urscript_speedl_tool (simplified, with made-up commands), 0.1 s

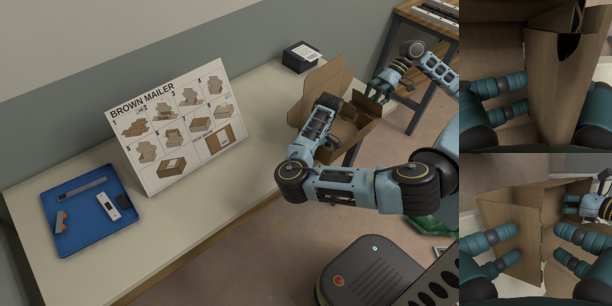R 484 817 932, -57 69 -45, -55 -72 -42, 36, tips 19 -26 111, 19 26 111, -19 29 113, -19 -26 111. L 267 924 782, -12 99 -10, -78 -16 -61, 4, tips 19 7 108, 19 -13 107, -19 -13 107, -19 7 108. Base. Camera 1720, -1 75 66, 100 2 0

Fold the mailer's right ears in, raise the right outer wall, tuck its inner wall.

right: speedl(in_tool([-0.014, 0.055, 0.088, 0.57, 0.05, 0.03]), a=5)
right: rq_move(172)
right: set_thumb([0.000, 0.000, 0.000])
right: set_index([0.000, 0.000, 0.000])
right: set_middle([0.000, -0.093, -0.005])
right: set_ring([0.000, 0.000, 0.000])
left: speedl(in_tool([0.000, 0.000, 0.000, 0.00, 0.00, 0.00]), a=5)
left: rq_move(255)
left: set_thumb([0.000, 0.000, 0.000])
left: set_index([0.000, 0.000, 0.000])
left: set_middle([0.000, 0.000, 0.000])
left: set_ring([0.000, 0.000, 0.000])
set_base([0.000, 0.000, 0.00])
